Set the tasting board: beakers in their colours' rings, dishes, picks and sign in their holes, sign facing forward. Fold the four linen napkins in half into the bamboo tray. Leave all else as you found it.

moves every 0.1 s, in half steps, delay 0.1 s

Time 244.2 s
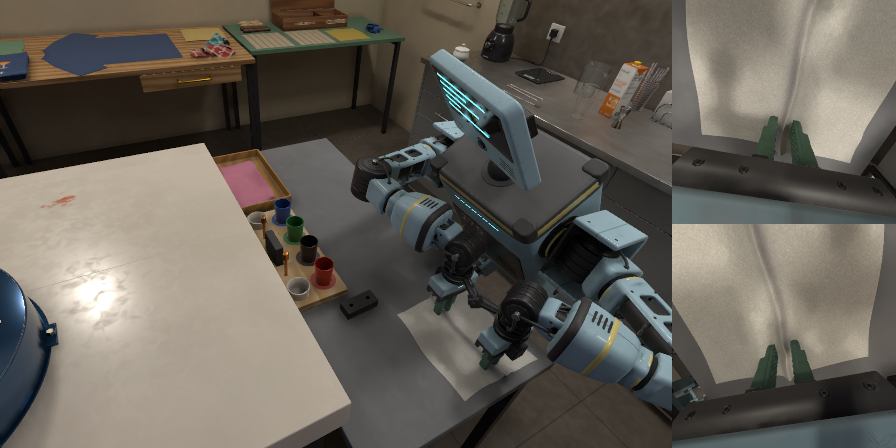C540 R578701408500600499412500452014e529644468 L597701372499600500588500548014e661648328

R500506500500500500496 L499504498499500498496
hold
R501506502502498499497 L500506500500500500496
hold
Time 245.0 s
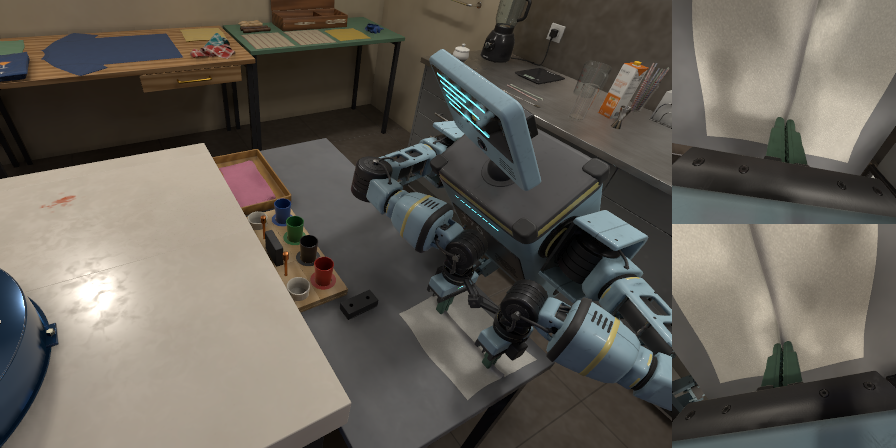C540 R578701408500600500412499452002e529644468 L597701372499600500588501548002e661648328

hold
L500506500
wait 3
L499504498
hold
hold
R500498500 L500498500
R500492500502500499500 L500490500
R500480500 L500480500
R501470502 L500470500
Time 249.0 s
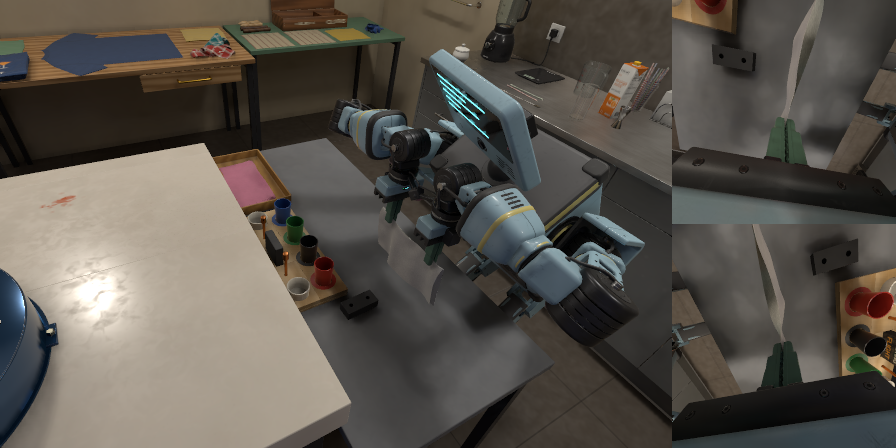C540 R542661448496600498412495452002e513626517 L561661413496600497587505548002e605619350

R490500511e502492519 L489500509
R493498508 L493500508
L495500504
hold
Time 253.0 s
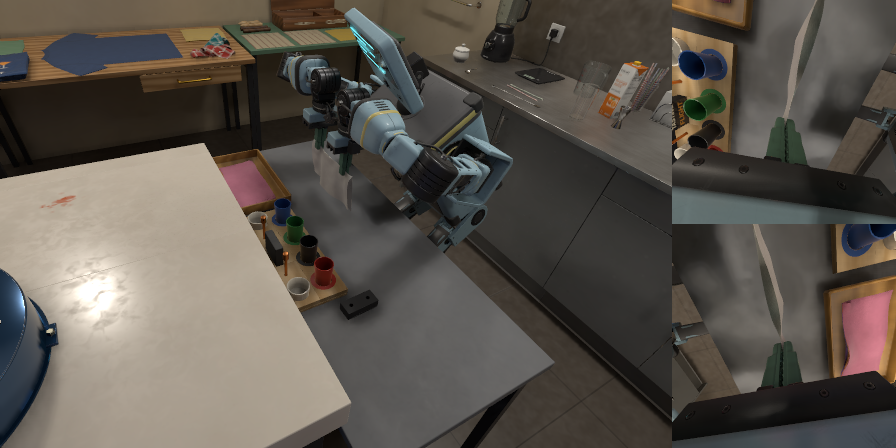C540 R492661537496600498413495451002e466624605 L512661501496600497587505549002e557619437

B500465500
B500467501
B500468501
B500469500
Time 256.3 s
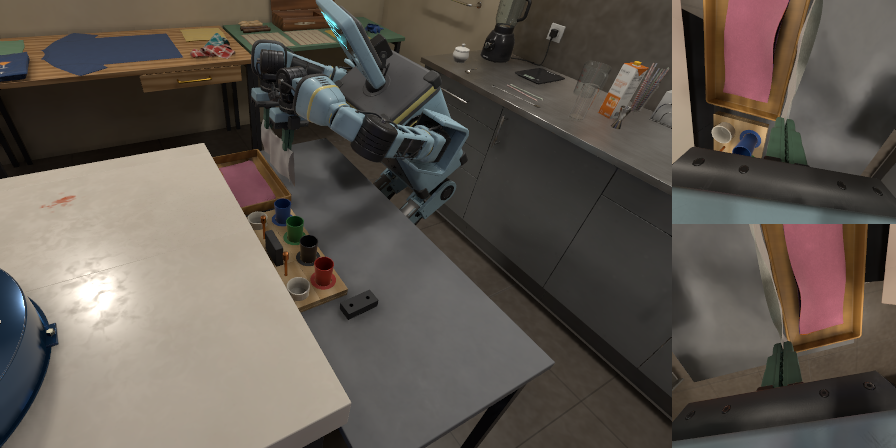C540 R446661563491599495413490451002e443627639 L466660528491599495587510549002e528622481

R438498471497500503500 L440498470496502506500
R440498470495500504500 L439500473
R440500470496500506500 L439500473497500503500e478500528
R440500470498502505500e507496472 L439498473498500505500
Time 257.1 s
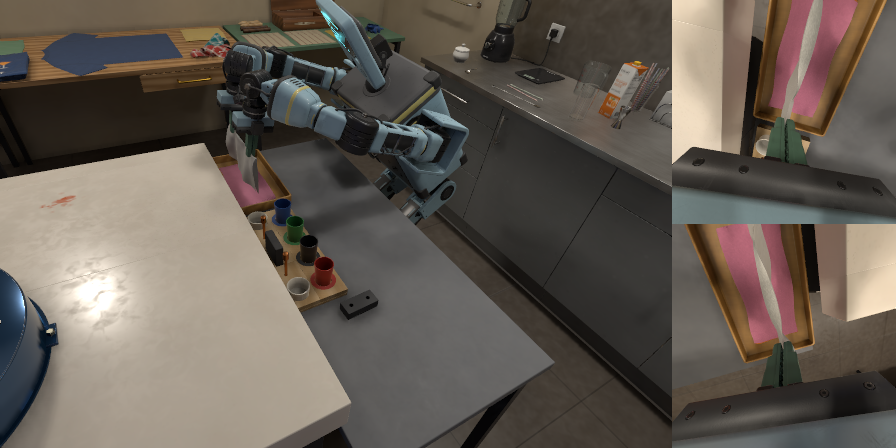C540 R420660550485599492414483452002e445628627 L439660515485599492586517548002e518624493

R452500476496500506500 L451500479497500503500
R460508479 L459508482496500506500
R468516484497500503500 L468518484
R479524488498500505500 L480524489498500505500
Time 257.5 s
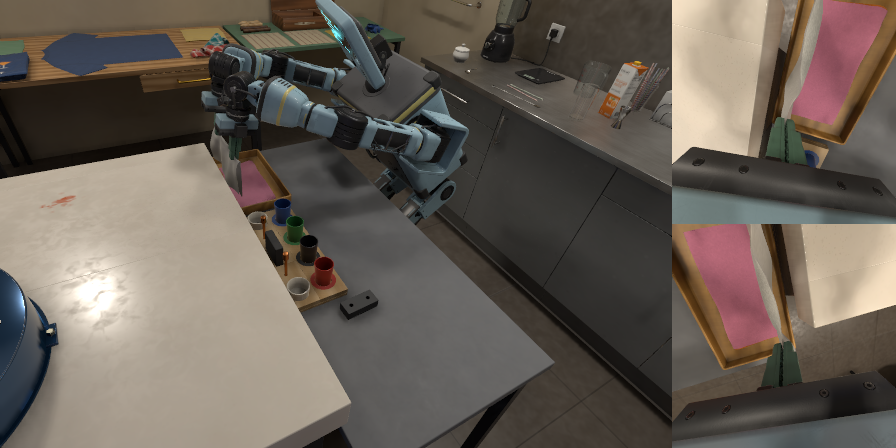C540 R409661545483598490414480453002e447628619 L428661510483598490586520547002e512626502

R489526494498500505500 L488526497498500505500
R497524497497500503500 L495524498497500503500
R498522501 L499522498
R500516500498500501500 L500516500499500503500
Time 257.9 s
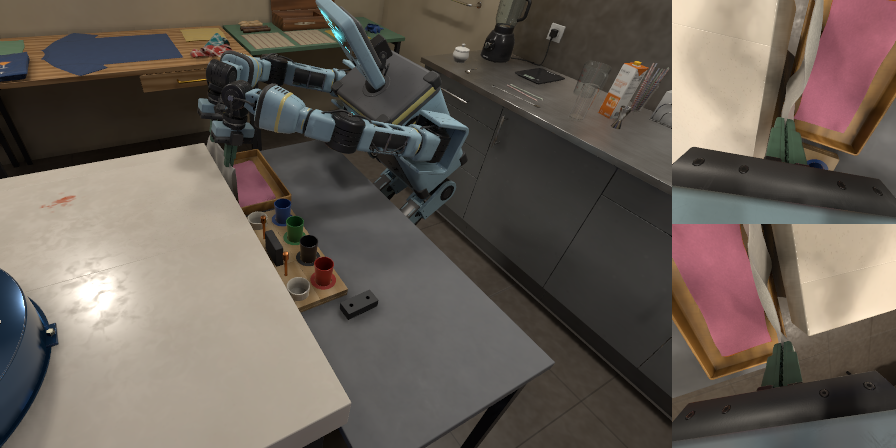C540 R406666543479597489415477453002e447631619 L425666508480597489585523547002e511629502

R500510500 L501510502
R502506499 L500504500
L500502500
R500500500
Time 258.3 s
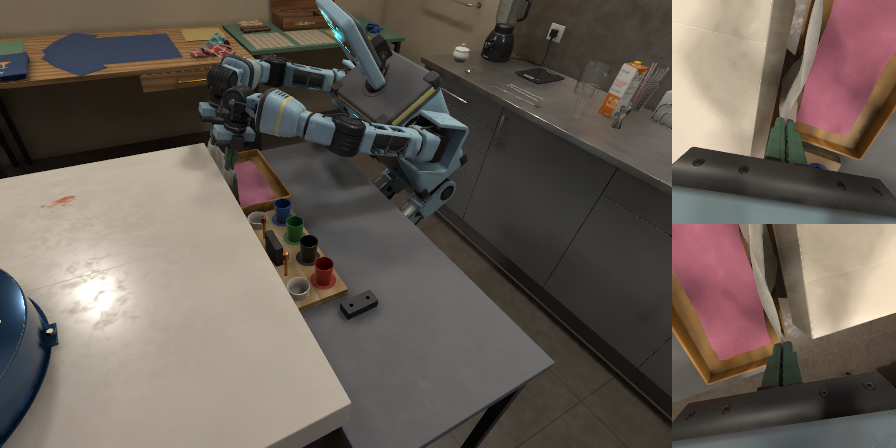C540 R406669543479597488415476453002e446633620 L425669508479597488585524547002e511630500

hold
hold
hold
hold
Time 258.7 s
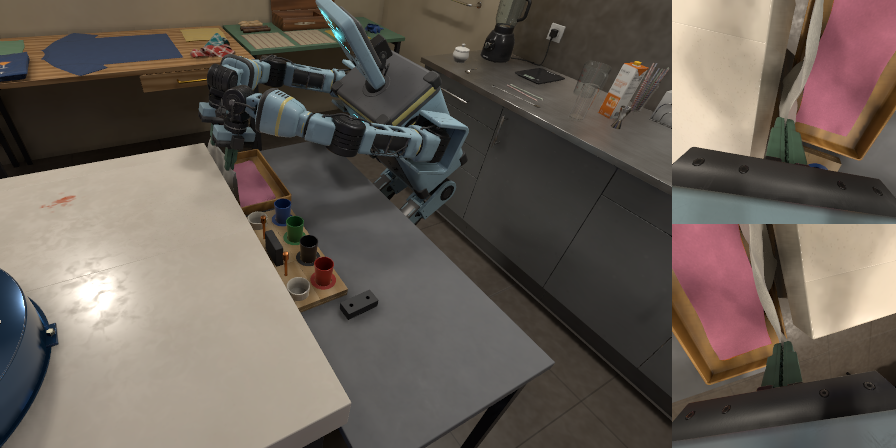C540 R406669543479597488415476453002e446633620 L425669508479597488585524547002e511630500

hold
R500506500501500502500 L499506498
R498512501 L497512499
R498518501499502503500 L497518499499500503500
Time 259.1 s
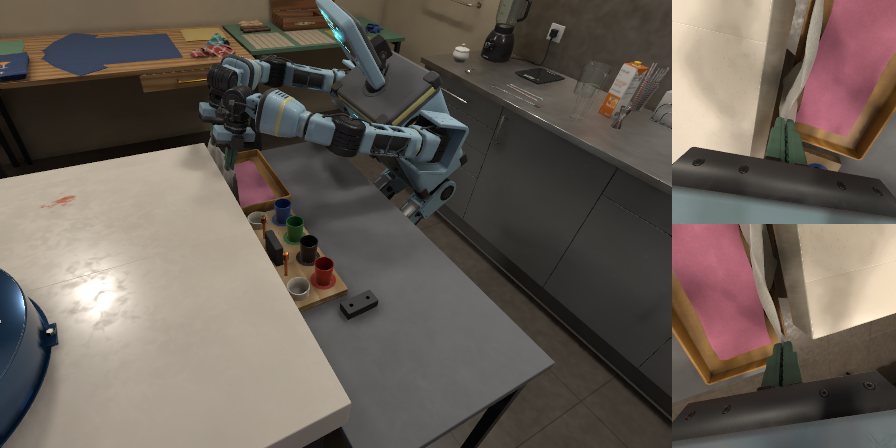C540 R406669543479597488415476453002e446633620 L425669508479597488585524547002e511631500

R500520500497502503500 L500520500
R509520505496500506500e492502526 L511518504498500505500e512496474
R516516510494500507500 L518516510495500509500e523494463
R522512514495500509500 L523512511495500509500
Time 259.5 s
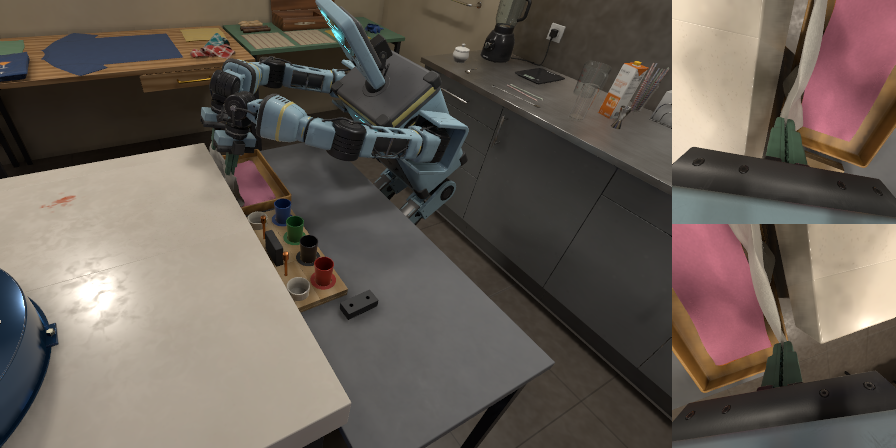C540 R406674544476596487416472454002e444635623 L426673508476596487584527547002e513632496

R524514513497500508500 L524514513497500508500
R523514511494500507500 L523514511495500509500
R521514512494500507500 L523514511495500509500
R521516512495500509500 L519514513495500509500
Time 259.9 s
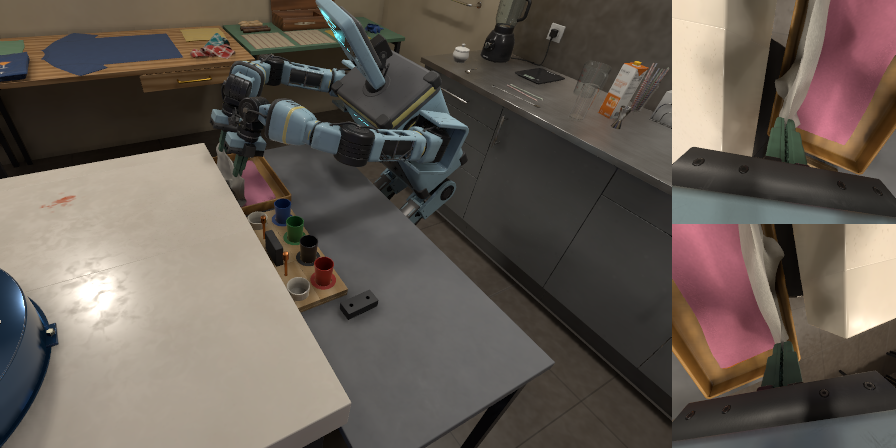C540 R411676547469594483418465455002e442636631 L431677511470594483582535545002e518632489

R520518511495500509500 L518518511495500509500
R520520511495500509500 L519520509495500509500
R520520511495500509500 L520520511495500509500
R520518511495498509500 L520518511495500509500
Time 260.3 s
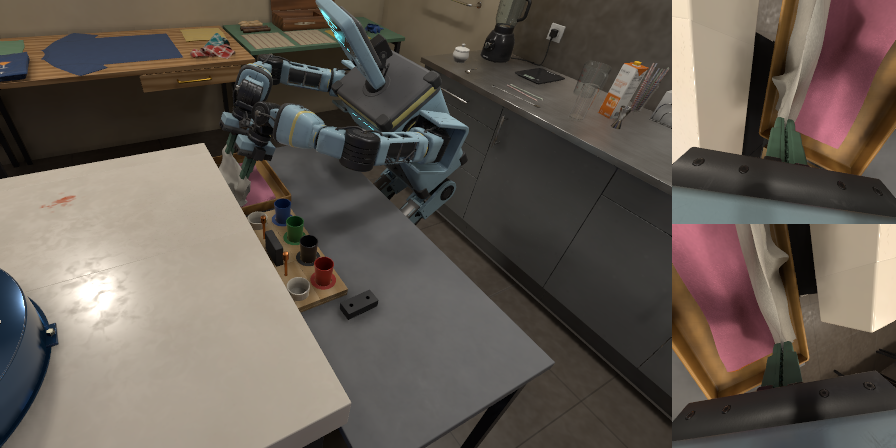C540 R416680549463591480420458457002e441638637 L435680514463591480579542544002e521632484

R519518513495500509500 L520518511495500509500
R519520513495500509500 L520518511495500509500e512498488
R520520511495500509500e499504518 L520518511495500509500e511496491
R520518511495500509500 L518516511495500509500
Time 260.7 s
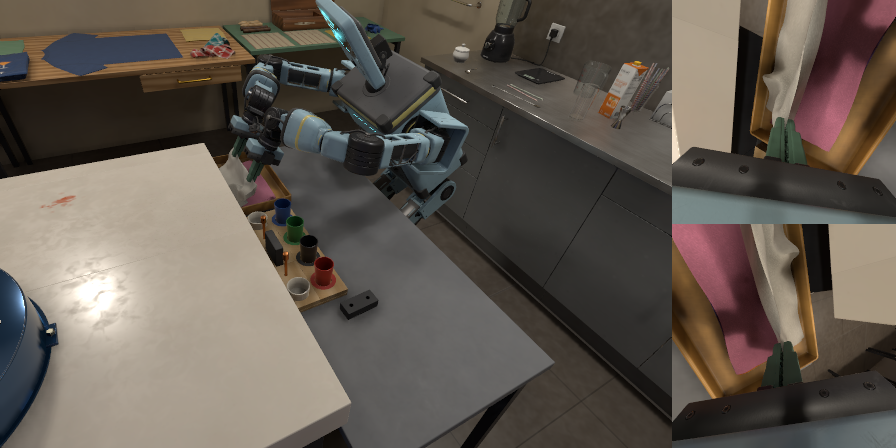C540 R420684552457587476424451458002e440640642 L440685516457587477576549542002e524633481

R520516511495500509500 L520518511495500509500
R518518511495500509500 L520518511493500510500
R518516511495500509500 L518516511493500510500
R518514511496500511500 L518514511495500509500
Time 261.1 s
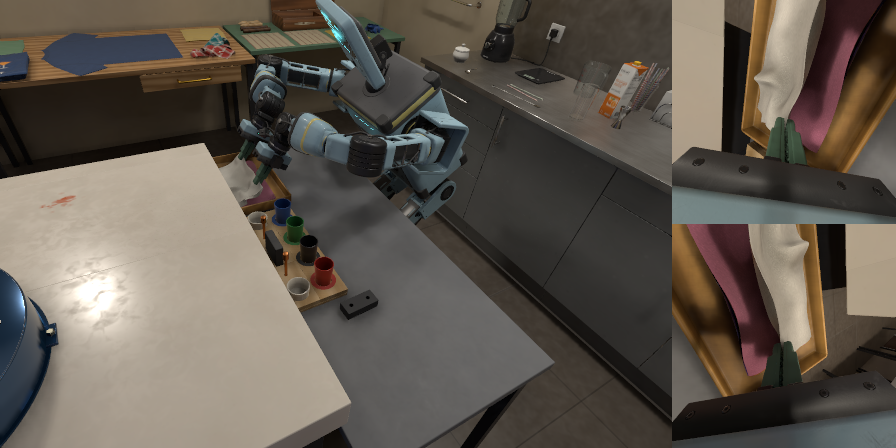C540 R425688554451583473427444460002e440641645 L444688518451583473572556540002e525633479

R518512510496500511500 L518512510495500509500
R517512508495500509500 L515512509495500509500
R515510509494500507500 L515510509496500506500
R512508508496500506500 L514508507496500506500
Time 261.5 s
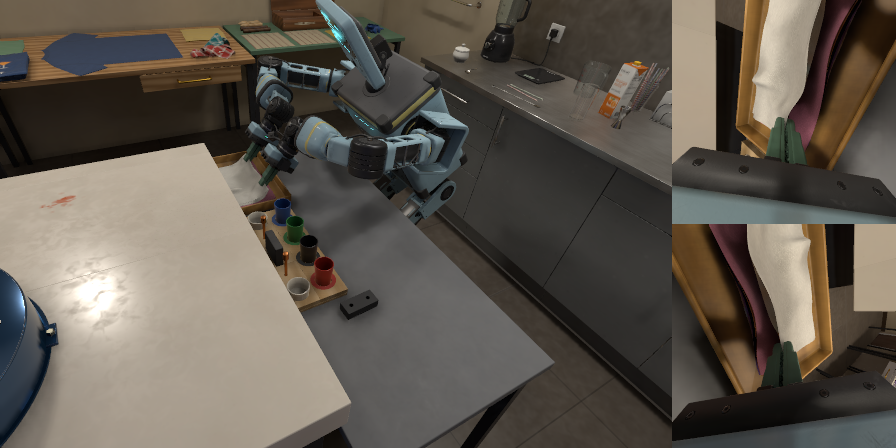C540 R429691556445578470432437463002e439643647 L448691521445578470568563538002e526634478

R511508504496500506500 L511508506496500506500
R508506503 L506506504
R504504505499500503500 L503504503499500503500
L503502501
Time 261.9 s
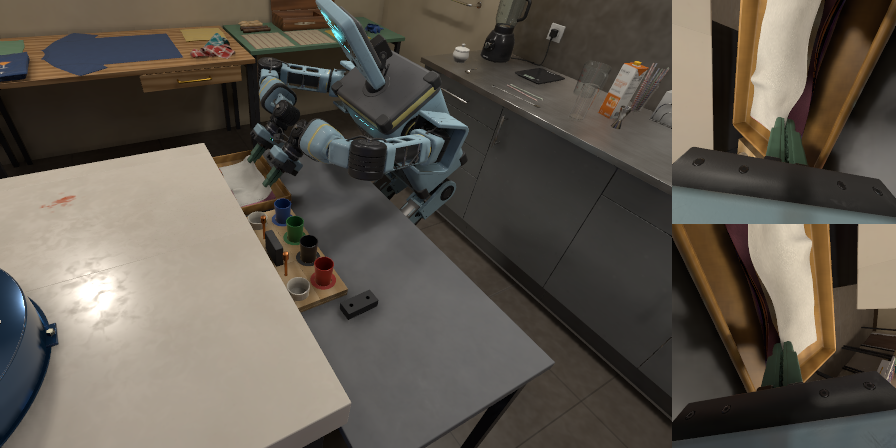C540 R431693557442575468434434464002e439645648 L450693522442575468566566536002e526635478

hold
L500500500
hold
hold
R502500499500500500514 L500500500500500500514
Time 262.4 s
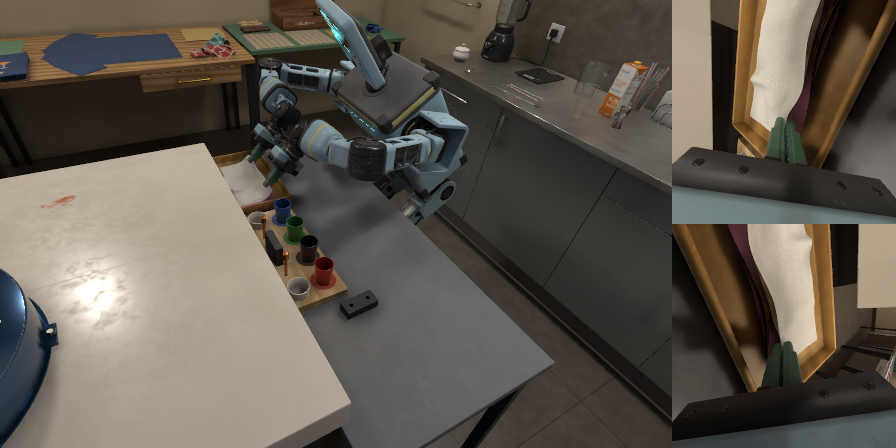C540 R431693558441574468435433464002e439645648 L451693522442575468565567536002e526636478

hold
hold
hold
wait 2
R503496501 L503496503
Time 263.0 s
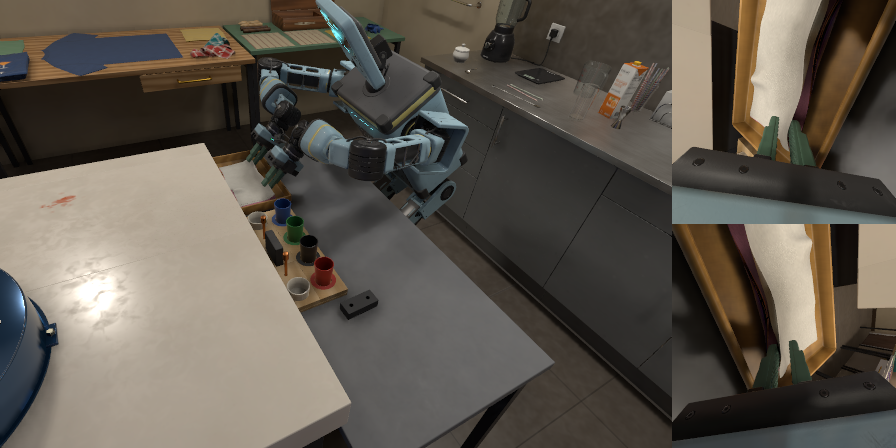C540 R431693558441574468435433464016e439645648 L451693522442575468565567536016e526636478

R506490504 L508490503
R510484508 L511484506
R515482509 L515480509498500501500
R518476510e503480505 L518476511e505478502
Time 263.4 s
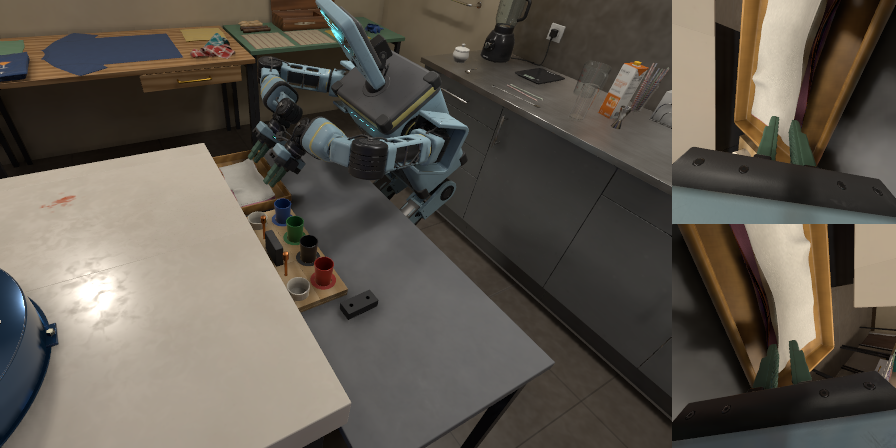C540 R433691559441574468435433464016e439644649 L453691523442574468565567536016e526634478

R521472512501500497505 L521472512500502500505e509472500
R521474512504500494500 L521474512504500494500e505482502
R520480511506500489509 L520478511507500486505e506486499
R518482510509500485500 L518482511508500483500
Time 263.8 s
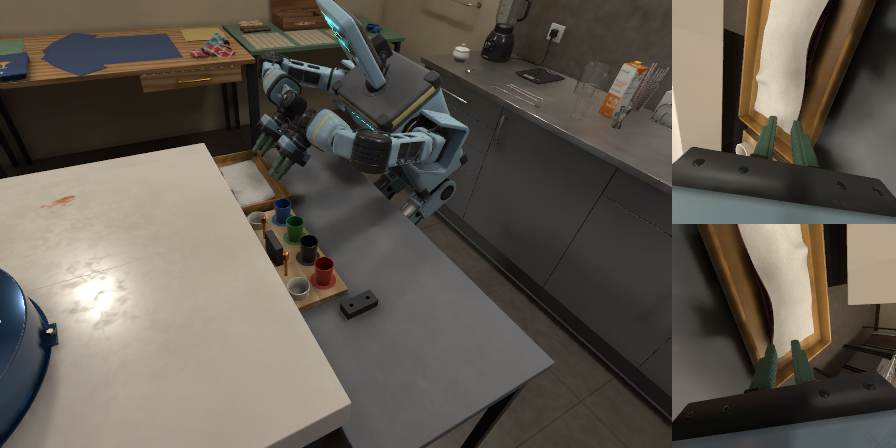C540 R438685561444577469433436463026e440639650 L457685526444577469567564537026e528630478

R518478510510500482506 L518480511508500483506
R520480511510500482500 L518478511510500482500
R520480511510500482505 L519480509510500482505
R518480510510500482500 L519482509510500482500
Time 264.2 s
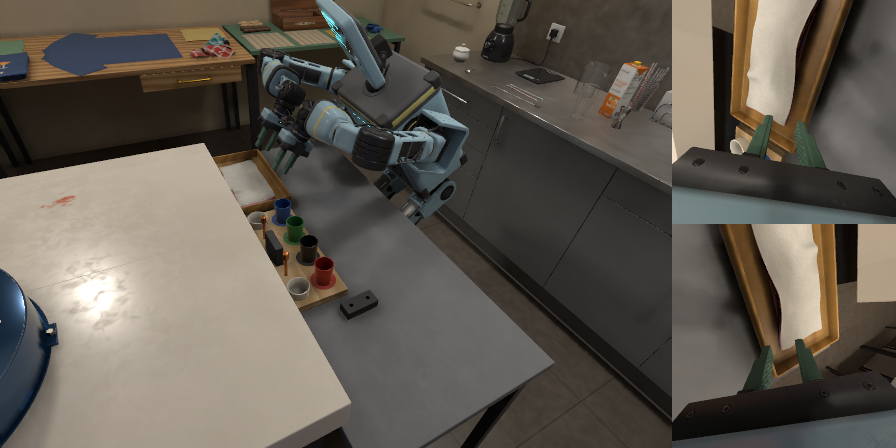C540 R442681564454585475425448459037e441636650 L461680528454585475575552541037e529627478

R518480510510500484504 L518480510510500484504
R518480510509500485500 L517480508509500485500
R517482508507500486504 L515482509507500486504
R512484508508500488500 L515484509507500486500
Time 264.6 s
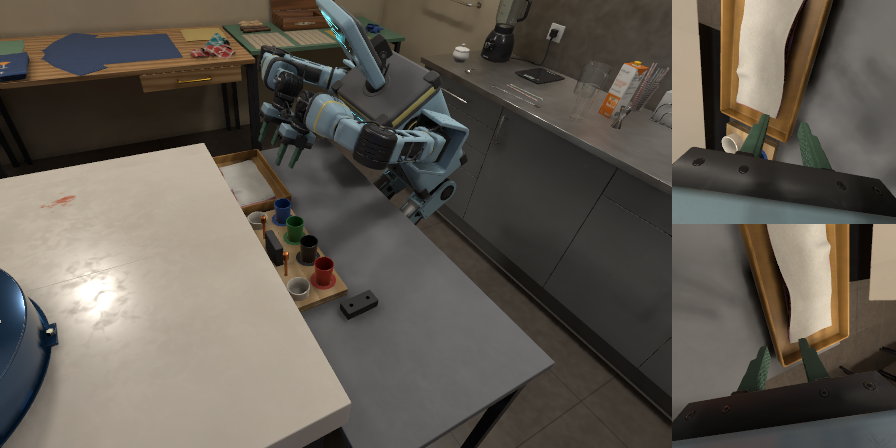C540 R446676566465592480420460456045e441633649 L465676530465592481580540544045e530626478

R512486508508500488500 L512486508506500489503
R511488506507500490500 L511488506507500490500
R509490505505500491504 L510490507505500491500
R508492503503500492500 L508492503503500492500
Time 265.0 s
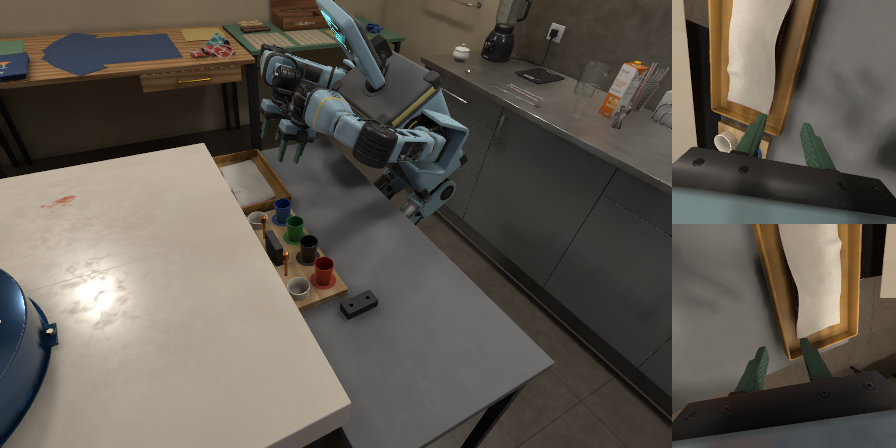C540 R449673567473595485417469454049e441632649 L468673532473595485584531545048e530625478

R506492504504500494500 L506494504504500494500
R504494505503500497500 L503494503
R503496503501500497500 L503496501501500497503
L503498501
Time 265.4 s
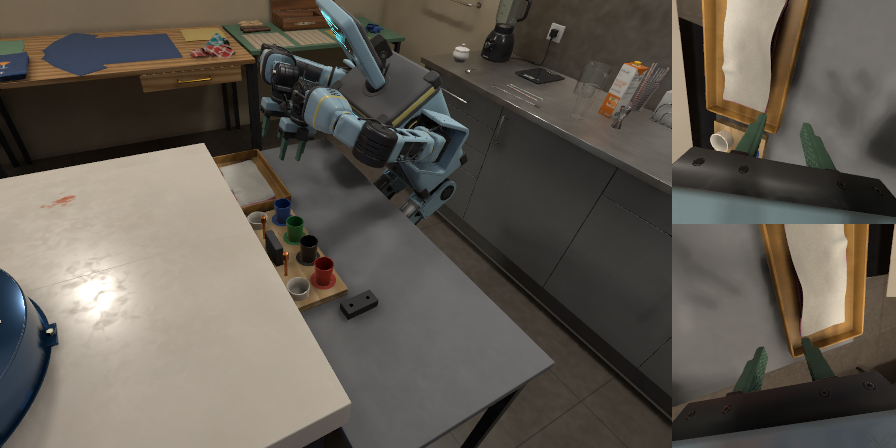C540 R450672568477596487415474454049e442631648 L469672532476596487585527546048e530624478

hold
hold
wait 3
R506496504502500499506 L505496502501498497504e502490504
R510492508503500497515 L512490503502498495513
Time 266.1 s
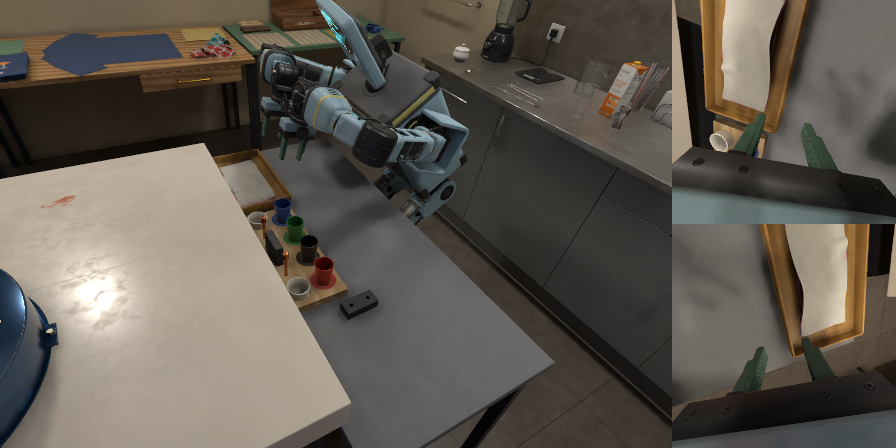C540 R450672568477597487415474454049e442631648 L470672533477596487585526546051e530624479

R517486514504500494500 L520486506504500494500
R522480519505500491513 L528482507505500491513
R529476524506500489500e506482508 L535476510506500489500
R532472527508500488513 L543472511508500488514
